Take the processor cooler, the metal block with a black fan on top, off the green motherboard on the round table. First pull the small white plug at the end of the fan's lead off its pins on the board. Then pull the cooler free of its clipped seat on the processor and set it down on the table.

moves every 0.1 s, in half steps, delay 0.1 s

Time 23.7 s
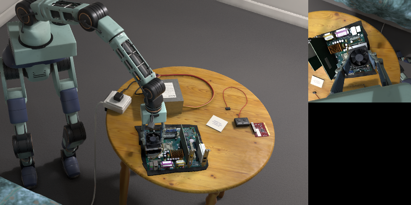C545 R528871570507600501402507484059e462761618

R498488501
hold
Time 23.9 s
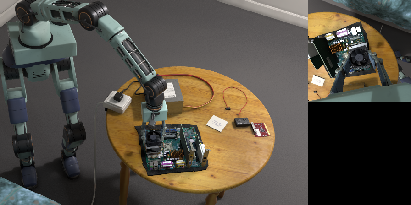C545 R528868571506600501401506484059e462760619

hold
hold
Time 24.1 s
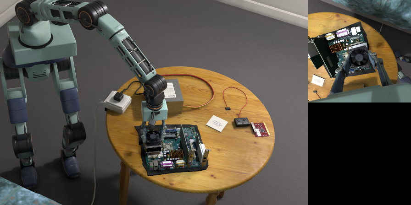C545 R527868571505600501401505484059e462759619

hold
R492482498
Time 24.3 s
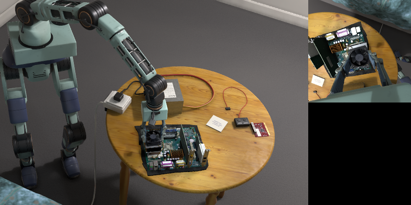C545 R527868571505600501401505484059e462759619

R480464498
R461456505499500503500
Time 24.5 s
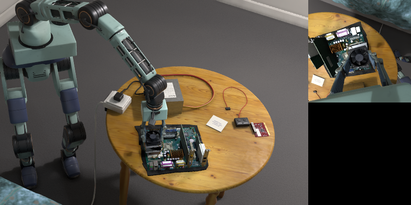C545 R526866570505600501401505484059e461756619

R445460517
R430474540499500505500
